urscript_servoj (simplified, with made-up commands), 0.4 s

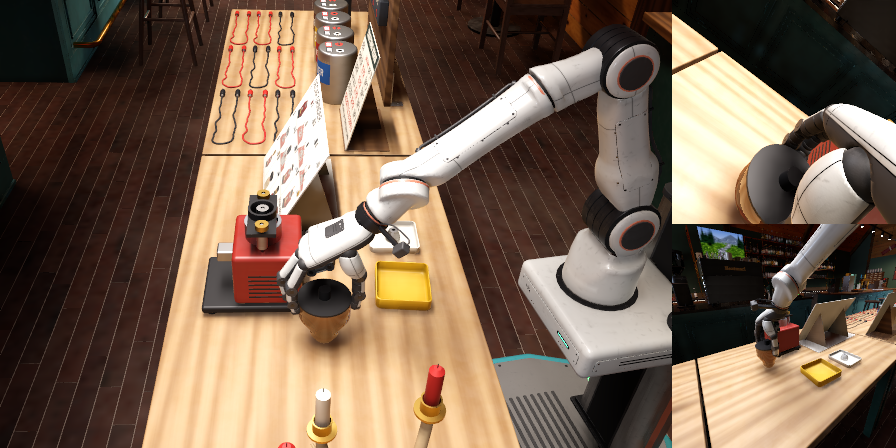R joints 0 12 114 -24 20 20, 665 -3 885, 0 0 -100, 99 -17 0, 93, tips 21 7 177, 34 122 178, 9 121 178, -15 61 79, -31 59 72. Torso joints 429. Base. Camera 884 919 1780, -20 -78 -60, -97 22 4
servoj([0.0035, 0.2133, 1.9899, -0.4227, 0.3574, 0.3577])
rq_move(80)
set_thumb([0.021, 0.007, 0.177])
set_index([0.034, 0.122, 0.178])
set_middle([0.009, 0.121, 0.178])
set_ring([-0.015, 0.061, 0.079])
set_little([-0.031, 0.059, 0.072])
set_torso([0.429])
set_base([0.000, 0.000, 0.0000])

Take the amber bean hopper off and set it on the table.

servoj([0.0027, 0.2305, 2.0008, -0.4504, 0.3247, 0.4039])
set_thumb([0.021, 0.006, 0.177])
set_index([0.034, 0.123, 0.178])
set_middle([0.009, 0.122, 0.178])
set_little([-0.030, 0.059, 0.072])
